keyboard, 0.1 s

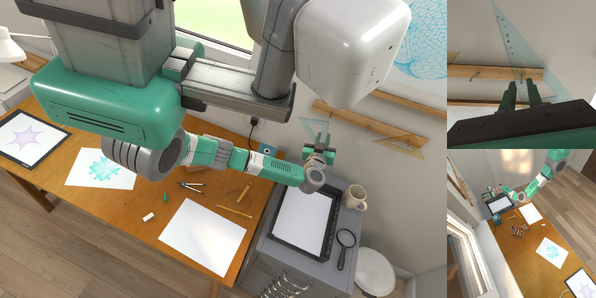R 453 757 672, 42 0 91, -87 28 40, 22. Base. Camera 1826, 7 79 61, 100 -8 0

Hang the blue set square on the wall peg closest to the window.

> d12 r2 w2 x3
